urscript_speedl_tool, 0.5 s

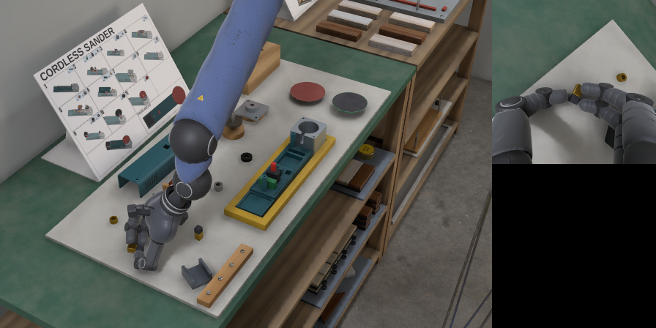R -246 1139 1100, -52 85 11, -18 -24 95, 18, tips 0 -21 159, 15 20 160, -15 19 160. Base. Camera 1158, 0 63 77, 100 0 0

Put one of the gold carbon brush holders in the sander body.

speedl(in_tool([0.002, 0.000, -0.001, 0.00, 0.00, 0.00]), a=5)
rq_move(239)
set_thumb([0.000, 0.010, 0.000])
set_index([0.000, -0.009, 0.000])
set_middle([0.000, -0.008, 0.000])
set_base([0.000, 0.000, 0.000])
